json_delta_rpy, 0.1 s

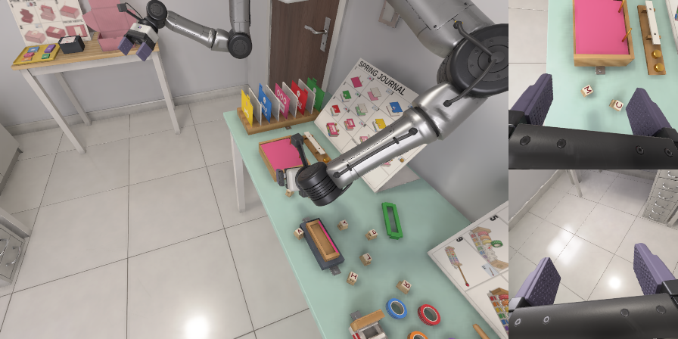R 446 -296 1081, 76 42 -50, 48 -88 -1, 94. L 162 375 914, -25 -72 -64, -94 33 0, 94. Base. Camera 487 732 1431, -32 -61 -73, -88 47 -1

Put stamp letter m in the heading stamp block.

{"left": {"position": {"x": -2.3, "y": -2.9, "z": -4.0}, "rotation": {"roll": 0.0, "pitch": 0.0, "yaw": 3.0}, "grip": 0.57}}
